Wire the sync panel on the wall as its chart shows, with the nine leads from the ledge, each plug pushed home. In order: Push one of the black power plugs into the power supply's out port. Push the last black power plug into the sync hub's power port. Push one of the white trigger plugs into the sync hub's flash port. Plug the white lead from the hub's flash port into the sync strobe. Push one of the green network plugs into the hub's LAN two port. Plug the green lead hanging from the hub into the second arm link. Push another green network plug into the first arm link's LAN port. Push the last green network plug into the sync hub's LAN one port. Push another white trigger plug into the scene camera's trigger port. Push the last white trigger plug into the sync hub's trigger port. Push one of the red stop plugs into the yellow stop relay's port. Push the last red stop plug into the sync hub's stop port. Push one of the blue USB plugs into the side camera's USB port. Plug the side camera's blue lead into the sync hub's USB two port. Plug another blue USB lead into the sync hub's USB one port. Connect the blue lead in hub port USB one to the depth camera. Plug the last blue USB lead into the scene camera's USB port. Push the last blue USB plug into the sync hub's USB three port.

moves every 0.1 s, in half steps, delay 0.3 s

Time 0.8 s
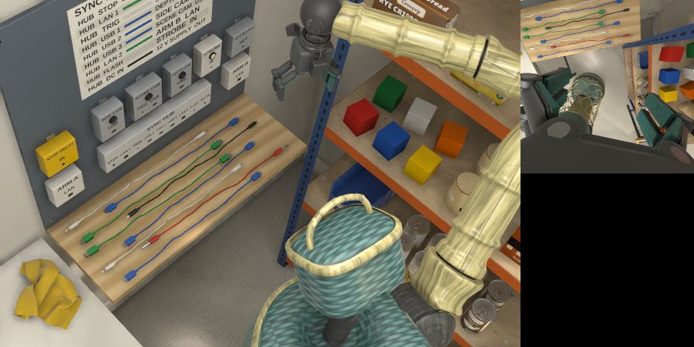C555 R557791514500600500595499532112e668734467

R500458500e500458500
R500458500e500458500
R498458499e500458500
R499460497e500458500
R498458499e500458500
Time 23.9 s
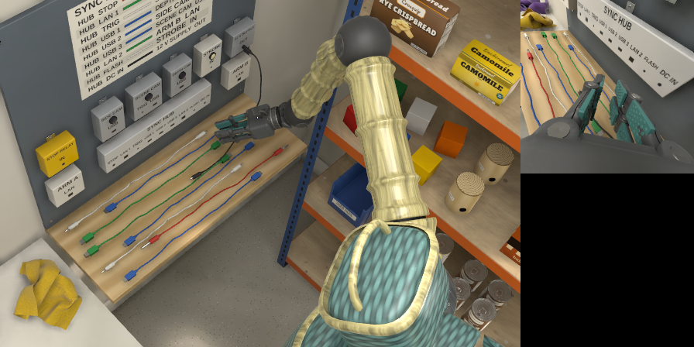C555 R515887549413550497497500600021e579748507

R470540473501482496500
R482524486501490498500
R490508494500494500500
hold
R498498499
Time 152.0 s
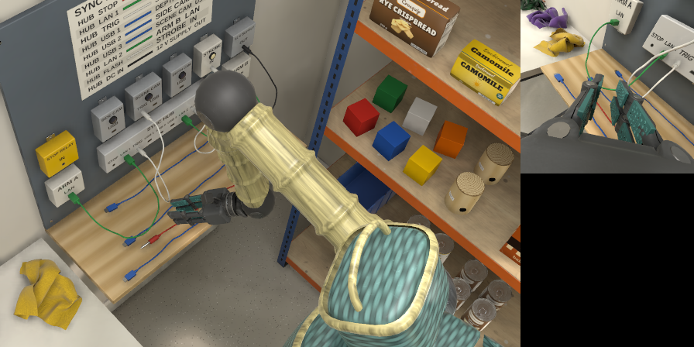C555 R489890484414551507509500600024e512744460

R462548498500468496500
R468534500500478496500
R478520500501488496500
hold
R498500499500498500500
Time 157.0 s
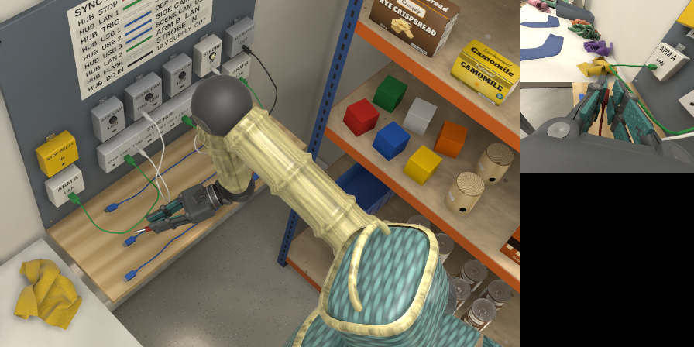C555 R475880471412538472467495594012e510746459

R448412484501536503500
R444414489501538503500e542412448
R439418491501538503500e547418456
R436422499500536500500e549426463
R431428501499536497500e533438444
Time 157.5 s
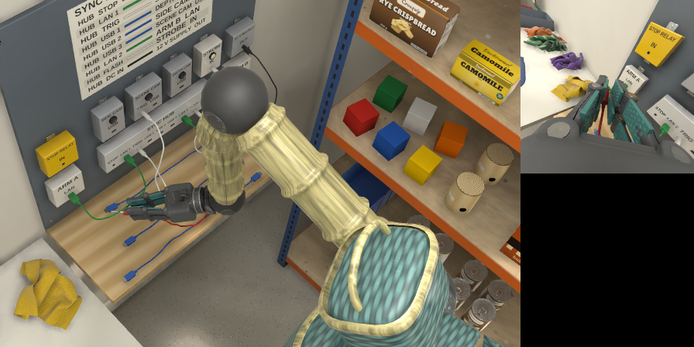C555 R464859467406535500498494600012e515721441

R429438505497536497500e522452444
R429448511495536496500e514468452
R433466523493536495500e508484475
R441486531493536495500e498500495
R451508537491534495500e485516505
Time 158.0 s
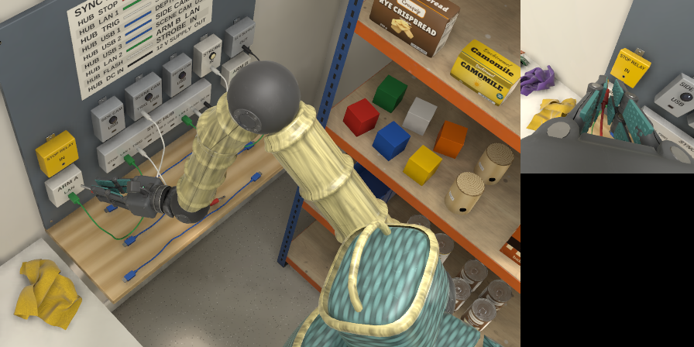C555 R445837467413536534535495594012e525703429

R464526537491530495500e476528512
R479536532493526495500e472534521
R489538528497522497500e472532513
R496528520498516499500e479526509
R498516510500510500500e492516514
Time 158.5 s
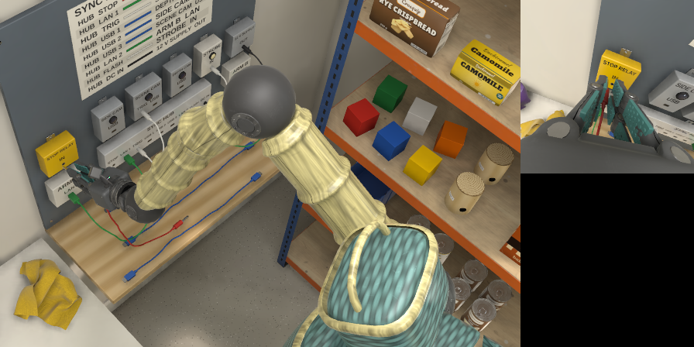C555 R432838475429543556561499579012e523704427

R501506503e500508522
R501504503500502500500e506504524
Re506502517
hold
hold
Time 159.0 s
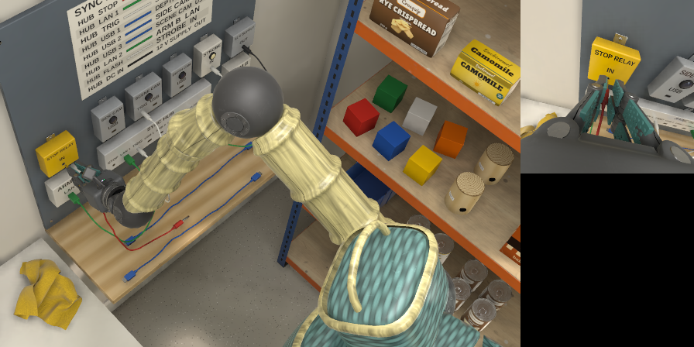C555 R431843479436545562570499572012e519709431

hold
hold
hold
hold
hold
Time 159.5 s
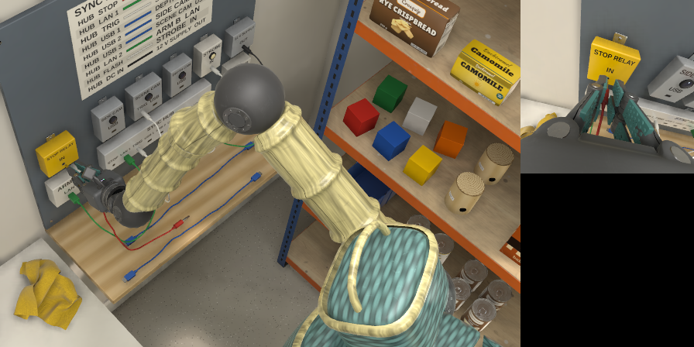C555 R431843479436545562570500572012e520710434

hold
hold
hold
hold
hold
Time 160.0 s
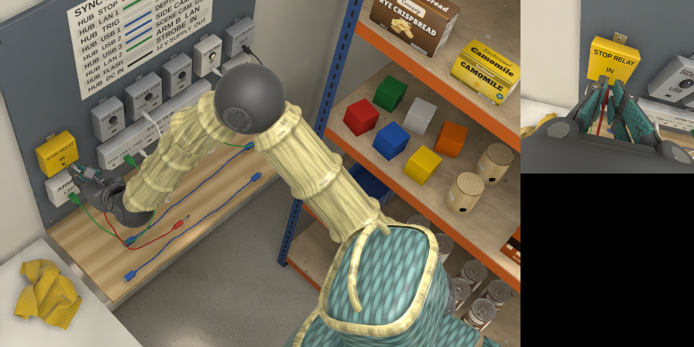C555 R431843479436545562570500572012e520710434

R498504499501502503500
R496508500503504503500
R493508502503504503500
R492502505
R490498509
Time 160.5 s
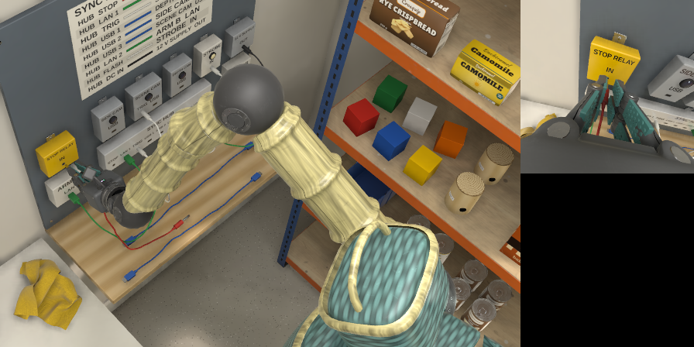C555 R430844479436544563570500571012e520710434

R489498513
hold
R497500503
hold
hold
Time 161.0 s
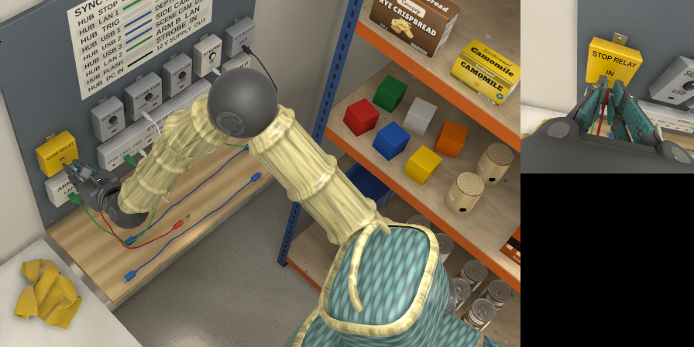C555 R428845481437543565571500570012e517713434

R493500506
R484500513
R480500518
R479498522
R478498524
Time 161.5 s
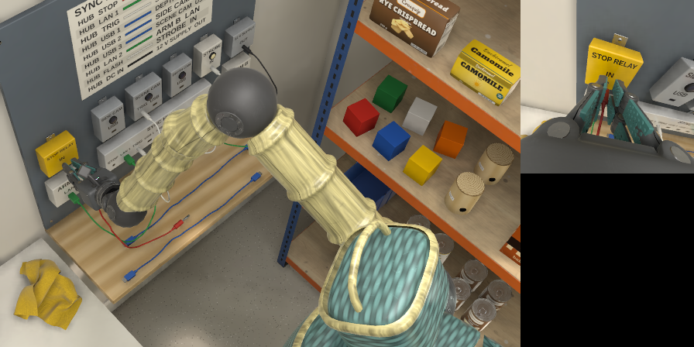C555 R427845482437543565571500570012e517713434

R473500526505500504500
R479502520508500507500
R489500511509500510500
hold
hold
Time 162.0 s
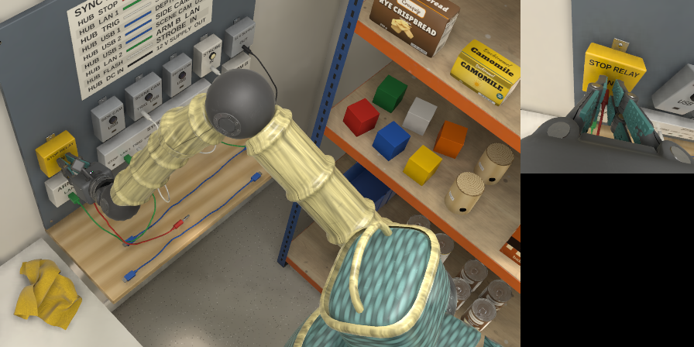C555 R423845485437543565571500570012e516715435

R493500506502500501500
R500500500500500500514
hold
hold
hold
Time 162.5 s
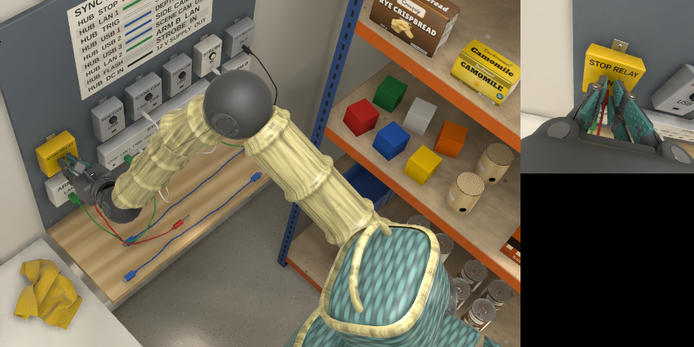C555 R423845485436540565571500570012e516716435

R503498497
R508492490
R515482484
R518476481
R517480483
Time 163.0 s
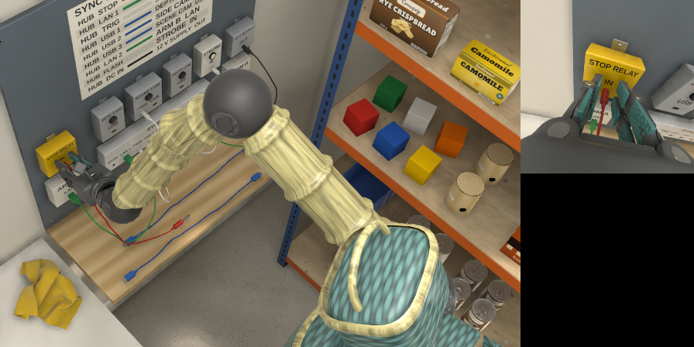C555 R424845485435540565571500570026e516716435

R511488489
R501496496
hold
hold
R514502492498502499500
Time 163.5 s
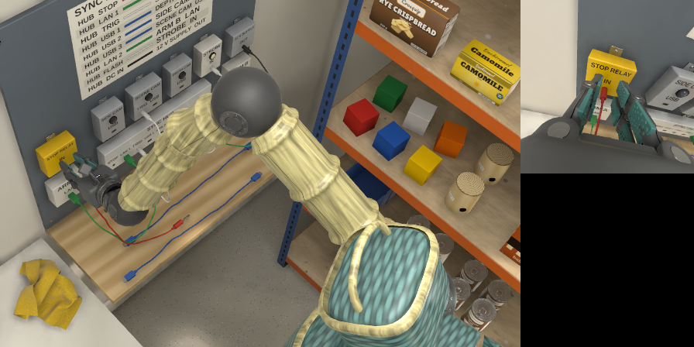C555 R427840481435539565571500570026e519711432

R529508486497506497500
R551520479497516497500e498496484
R568534475497524497497e499508513
R579550475495532496500e489520517
R582564483495536496500e471530502
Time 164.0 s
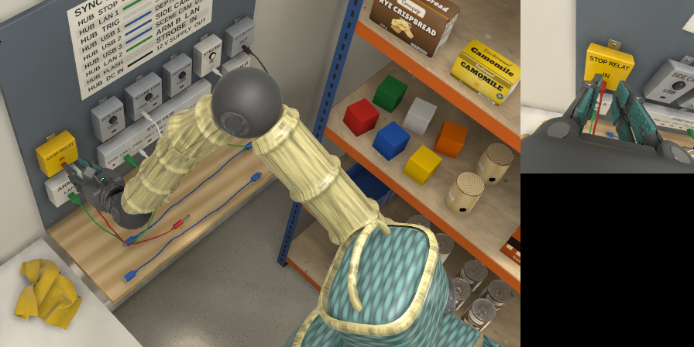C555 R432842479438541567573500568026e519710431

R578572487497538497500e468548522
R573576490498538499500e472562549
R572582498496540499500e469568541
R571586504496540499500e462572526
R567584505498540499500e462574522
